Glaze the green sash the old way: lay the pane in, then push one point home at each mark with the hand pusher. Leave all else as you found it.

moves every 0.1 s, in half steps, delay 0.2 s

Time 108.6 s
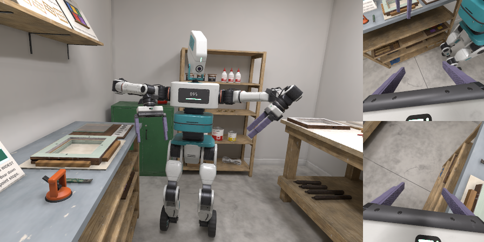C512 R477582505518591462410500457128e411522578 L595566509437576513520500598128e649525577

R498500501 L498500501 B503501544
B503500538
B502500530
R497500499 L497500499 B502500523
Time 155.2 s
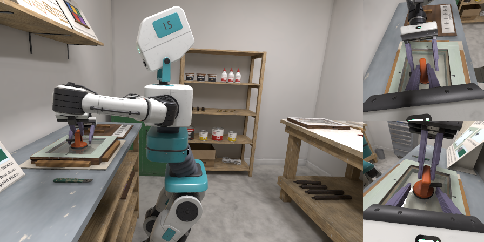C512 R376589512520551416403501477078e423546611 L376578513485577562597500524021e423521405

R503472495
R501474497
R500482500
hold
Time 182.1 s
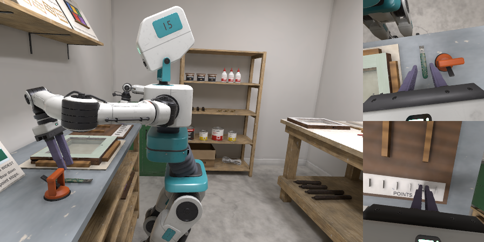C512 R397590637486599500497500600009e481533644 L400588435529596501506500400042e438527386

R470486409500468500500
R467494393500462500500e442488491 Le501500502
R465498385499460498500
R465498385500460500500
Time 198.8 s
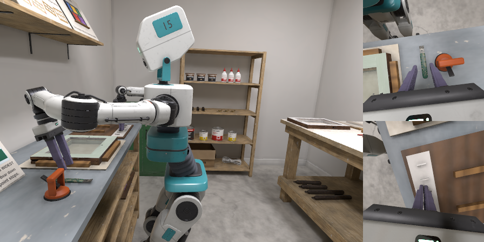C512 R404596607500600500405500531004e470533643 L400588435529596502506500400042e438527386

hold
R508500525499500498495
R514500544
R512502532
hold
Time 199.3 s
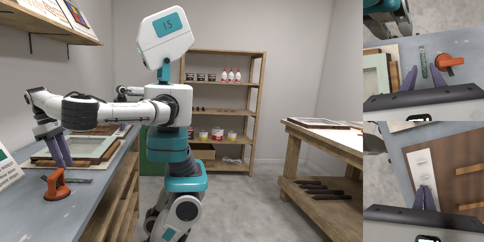C512 R405596612501600500405500531004e473533643 L400588435529596502506500400042e438527386

hold
R500500500
hold
hold
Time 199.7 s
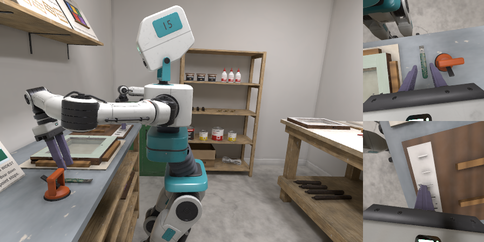C512 R406596613501600500405500531000e474533644 L400588435529596502506500400042e438527386

hold
R500500500500500500510
hold
hold
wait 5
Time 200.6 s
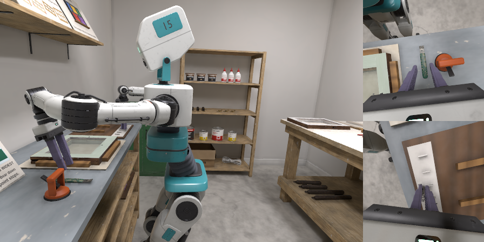C512 R406596613501600500405500531010e474533644 L400588435529596501506500400042e438527386

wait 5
R492496520500506500506
R485492543500512500500
R481492559501518502500
R477496566501524502500
R478500562501528502500
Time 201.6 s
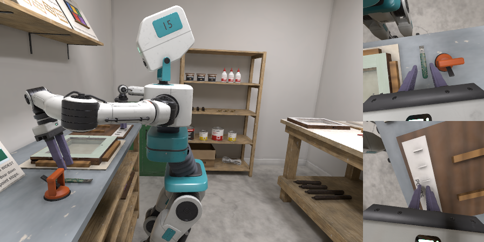C512 R403595622500600500408500539016e474533644 L400588435529596502506500400042e438527386

R479504553503528503500
R485506543503524503500
R489506531503520501500
R495504516
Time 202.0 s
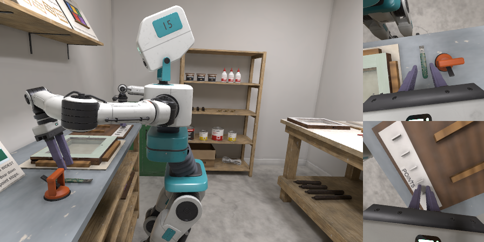C512 R398596634499600501417499556016e474533643 L400588435529596502506500400042e438527386

hold
hold
hold
hold
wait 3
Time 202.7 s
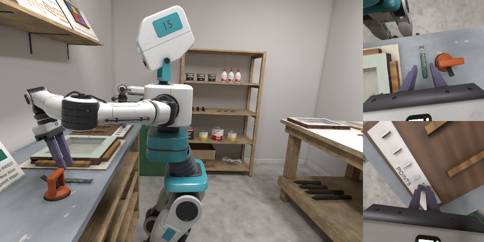C512 R398596636499600502420498560016e473533643 L400588435529596502506500400042e438527386

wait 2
R492502490498500501500
R485504480
R485506480
R489506485
R496508493
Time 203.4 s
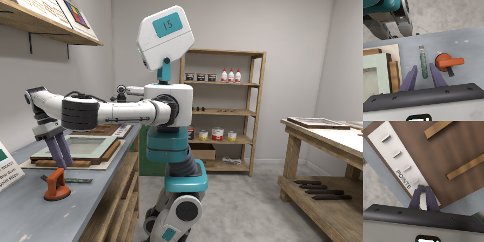C512 R395597632499600501420498560016e471533643 L400588435529596501506500400042e438527386

R499510498
R500508500
R500506500
R500506500
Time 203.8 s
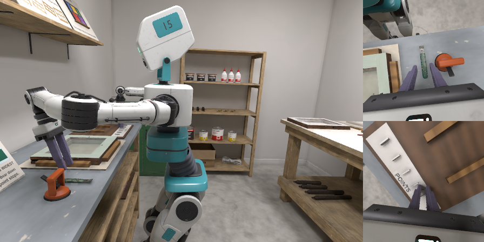C512 R395599631498600501420498560016e470534643 L400588435529596501506500400042e438527386

R500506500
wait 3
R499502503
R495502504
R493502504
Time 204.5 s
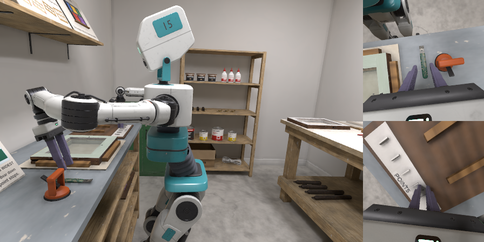C512 R395599631498600501420498560016e470534643 L400588435529596502506500400042e438527386

R494502506
R494502506501504502500
R494502506500506500500
R493502504500508500500
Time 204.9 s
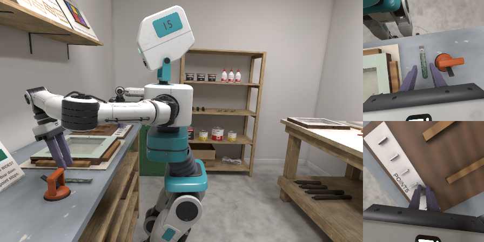C512 R394599632499600501420499561016e469534643 L400588435529596502506500400042e438527386

R495502504500510500500
R496502506500512500500
R496502506500516500500
R496502506501520502500
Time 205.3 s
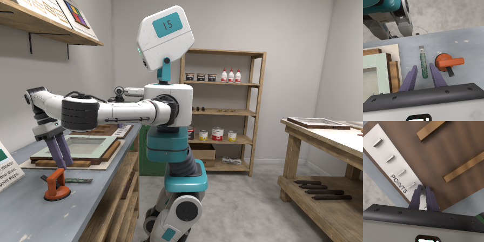C512 R393599633499600501425499566016e468534642 L400588435529596502506500400042e438527386

R497502505501522502500
R498502507500524500500
R496502508500528500500
R496502508500528500500
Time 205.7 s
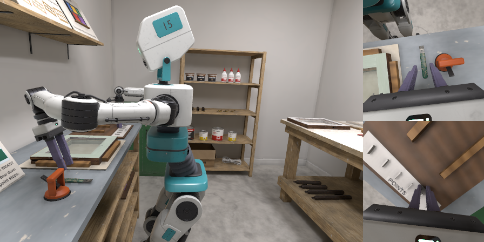C512 R392599634499600501436498577016e467534642 L400588435529596502506500400042e438527386

R498502507500526500500
R500502506500526500500
R500502506500528500500
R498502507500526500500e500492500 Le501500502
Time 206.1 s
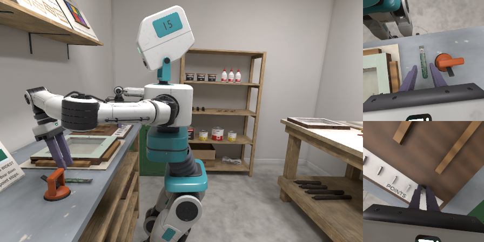C512 R391599636499600501453499588016e467534642 L400588435529596502506500400042e438527386

R498502507500526500500
R499502509500524500500
R501502508500522500500
R500502506501520502500
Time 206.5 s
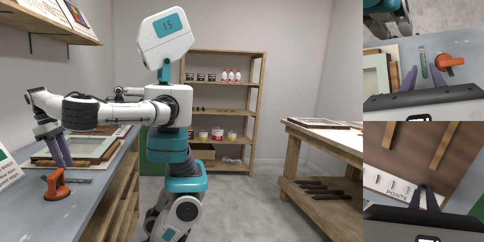C512 R391599637500600501472499596016e467533642 L400588435529596502506500400042e438527386

R500502506501520502500
R500502506502516499500
R501502508502512499500
R500502506500508500500
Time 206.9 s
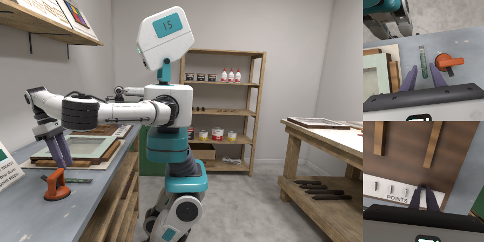C512 R391599639499600501488499599016e467533642 L400588435529596502506500400042e438527386

R501502508500508500500
R501502508500506500500
R500502506
R500502506
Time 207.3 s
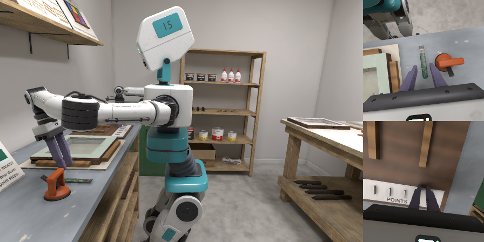C512 R391599640500600501494499600016e467533642 L400588435529596502506500400042e438527386

R500502506
R500502506
R500502506
R499502504
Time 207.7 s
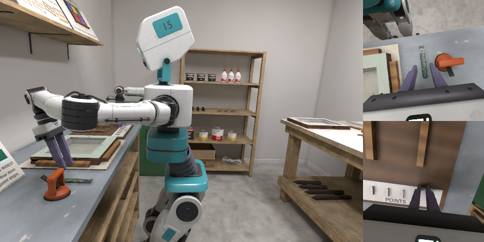C512 R391599642500600501495499600016e467533642 L400588435529596502506500400042e438527386

hold
hold
hold
hold
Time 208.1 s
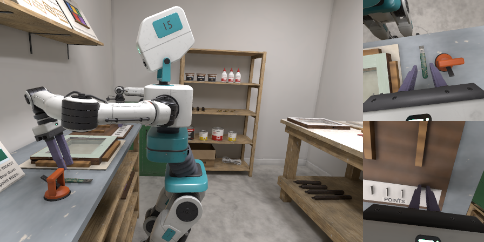C512 R391599642500600501495499600016e467533642 L400588435529596502506500400042e438527386

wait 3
R499502504
R501502508
R499502509
R499502509
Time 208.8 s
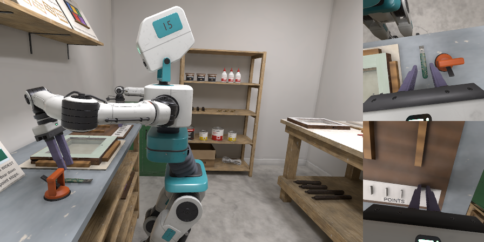C512 R391599643500600501495499600016e467533642 L400588435529596502506500400042e438527386

R499502509
R499502511
R499502511
R501502508
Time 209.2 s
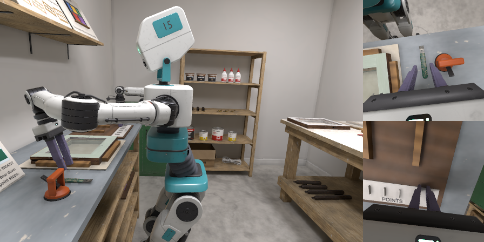C512 R391599645500600501495499600016e467533642 L400588435529596502506500400042e438527386

R501502508
R499502511
R499502511
R499502509
